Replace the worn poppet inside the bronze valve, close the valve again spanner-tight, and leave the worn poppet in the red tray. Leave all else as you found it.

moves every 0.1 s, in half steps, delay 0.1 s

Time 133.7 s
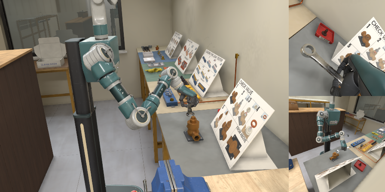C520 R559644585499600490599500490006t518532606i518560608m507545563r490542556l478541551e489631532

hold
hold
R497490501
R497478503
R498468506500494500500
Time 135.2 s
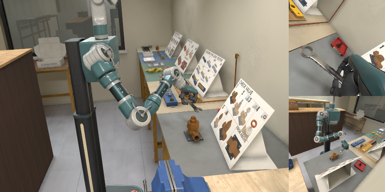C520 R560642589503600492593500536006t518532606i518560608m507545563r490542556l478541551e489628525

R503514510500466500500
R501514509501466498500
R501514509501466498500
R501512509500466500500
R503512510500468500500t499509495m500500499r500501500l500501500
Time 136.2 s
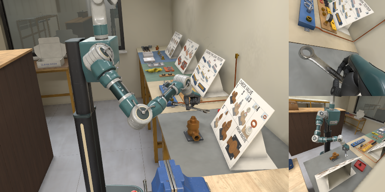C520 R562651594507600495554500584006t517532606i518561608m507545562r490543556l478542551e492623518

R503512510501466498500
R501512509500466500500
R501514509500466500500
R503514510500468500500
R502514511500468500500
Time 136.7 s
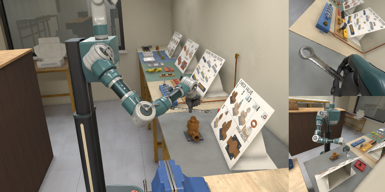C520 R563655596508600498525500597006t517532606i518561608m507545562r490543556l478542551e496620519

R500514511500466500500
R501514509500466500500
R503514510500466500500
R503514510500468500500
R501520509500470500500
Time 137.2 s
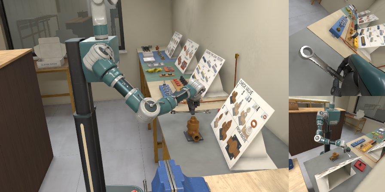C520 R564659598508600501493500600006t517532606i518561608m507545562r490543556l478542551e501618524

R500530506500474500500
R500538506500482500500
R499542504
R497532501
R498518499
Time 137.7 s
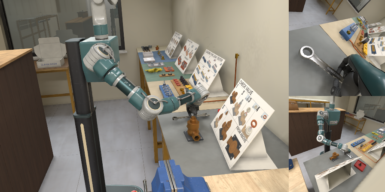C520 R565668600508600503474499596006t517532606i518561608m507545562r490543556l478542551e504618530

hold
hold
hold
R497500501t500504498i501494497
Rt499500500i500499500
Rt500499500i500501500
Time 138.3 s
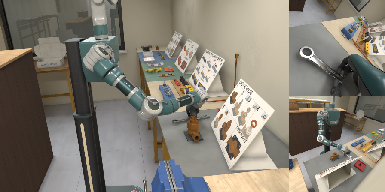C520 R565671599508600503474500597006t517532606i518561608m507545562r490543556l478542551e503619531

R499498504t500498500i500501500
Rt500498500i500502500
Rt500497500i500502499
Rt500492499i499509499m500499504r500499502l501498502
Ri499507499m500498507r500498506l500499503
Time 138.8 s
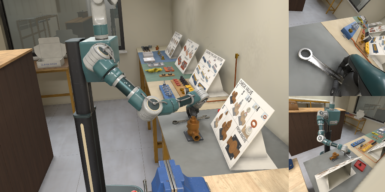C520 R565671599508600503474500597011t516529607i518563608m507545562r490543556l478542551e503619531

Rt500497499m500499509l501498505
Rm500499507l500499503
Rm500500505r500500502
Rr500500502l500500502
Rr500500502
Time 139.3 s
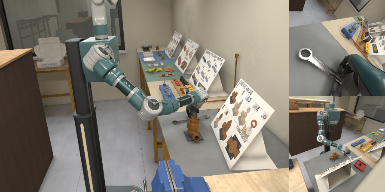C520 R565671599508600503474500597019t517523606i517570607m507543573r490540562l478540556e503619531

Rr500500502
R497496501r500500502l500500502
R497492501
R499486502
R499476502l501499501
R499464502
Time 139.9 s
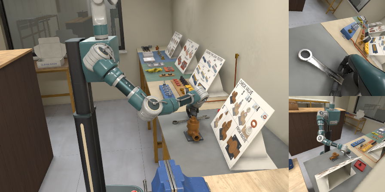C520 R565669599508600503474500597018t517523606i517570607m507543574r490540566l478540559e503619530

R497452501
R497444501
R499438502e516476487
R499450502
R497476501
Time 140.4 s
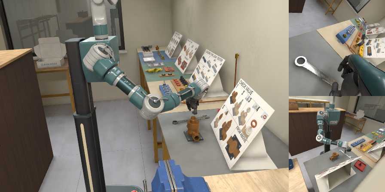C520 R565656599508600502474500597018t517523606i517570607m507543574r490540566l479539560e506615527

hold
hold
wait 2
R487482500501504496500
R477462494503512492500
R466446488503518491500
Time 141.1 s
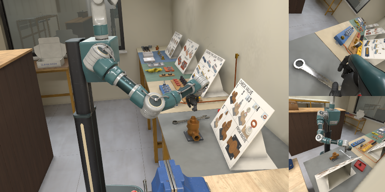C520 R564652599509600503475500597018t517523606i517570607m507543574r490540566l479539560e506614525

R459436485504520489500
R454426485505524487500
R450422484505526487500
R449422483507526488500
R450424484507524488500
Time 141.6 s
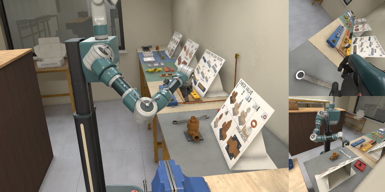C520 R554634595521598504496497600018t517523606i517570607m507543574r490540566l479539560e497613511

R458434487504522489500
R467446490503518491500
R475462493502512494500
R482474498501508496500
R489486500
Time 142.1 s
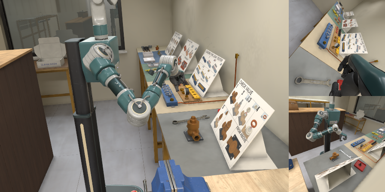C520 R544618591531595503514492599018t517523606i517570607m507543574r490540566l479539560e491611503

R495494502500502500500
hold
R499500502
hold
hold
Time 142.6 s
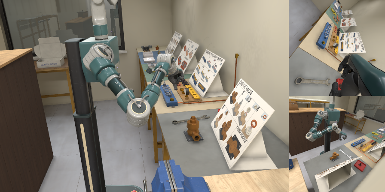C520 R543616590532595503516492598018t517523606i517570607m507543574r490540566l479539560e491610503

hold
hold
hold
hold
hold
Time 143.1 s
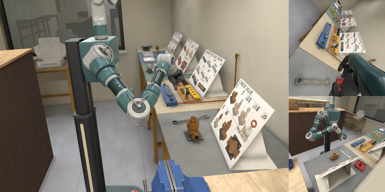C520 R543616590532595503516492598018t517523606i517570607m507543574r490540566l479539560e491610503

done
